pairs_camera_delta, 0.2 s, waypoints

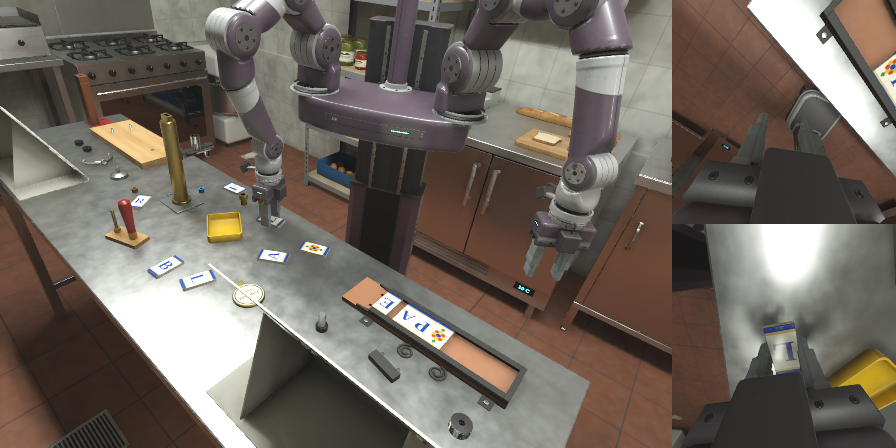R -187 -17 1132, -6 82 56, -42 49 -76, 36. L 418 93 801, -6 83 56, -99 -12 7, 43. Base. Camera 639, 6 -83 -55

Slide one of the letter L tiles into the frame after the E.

R: position x=+2 y=-9 z=-7 rotation rx=+0.1 ry=-0.2 rz=-0.1 grip=-6 | L: position x=+0 y=+0 z=+0 rotation rx=+0.0 ry=+0.0 rz=+0.1 | base forward=+0 left=+0 turn_left=+0.0
